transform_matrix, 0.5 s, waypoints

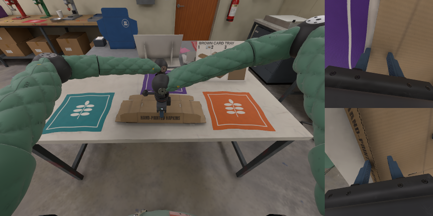R 627 2 64, 14 0 -99, 99 -2 14, 41. L 836 10 15, -8 0 -100, -100 1 8, 41. Base. Head 0 45. Camera 147 0 585, 70 0 -71, 0 -100 0
right matrix: 0.021 0.990 0.138 0.627 1.000 -0.021 0.001 0.002 0.004 0.138 -0.990 0.064; gripper: 0.041
left matrix: -0.014 -0.997 -0.080 0.836 -1.000 0.015 -0.003 0.010 0.004 0.080 -0.997 0.015; gripper: 0.041
base: 0.000 0.000 0.000
head: -0.001 0.784

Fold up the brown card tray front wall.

right matrix: 0.021 0.996 0.084 0.616 1.000 -0.021 0.001 0.003 0.002 0.084 -0.996 0.065; gripper: 0.040
left matrix: -0.024 -0.996 -0.081 0.837 -1.000 0.024 -0.003 0.010 0.005 0.081 -0.997 0.015; gripper: 0.040
head: -0.002 0.782
